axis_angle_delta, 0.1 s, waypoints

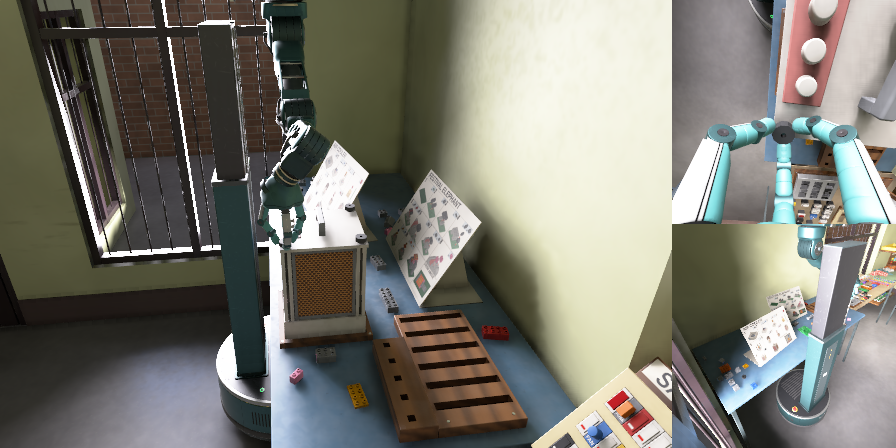R 36 -530 1057, 0 0 -100, 92 -40 0, 25, tips 0 -21 152, 18 10 152, -18 10 152. Base. Camera 28 -1479 1565, 12 89 -44, 99 -14 -1

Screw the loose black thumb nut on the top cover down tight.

position: -0.1 0.0 0.0; rotation: 0.00 0.00 1.00 15.7; gripper: 2.8; thumb: 0.0 -0.1 -0.1; index: 0.1 0.1 -0.1; middle: -0.1 0.1 -0.1
base: 0.0 0.0 0.0
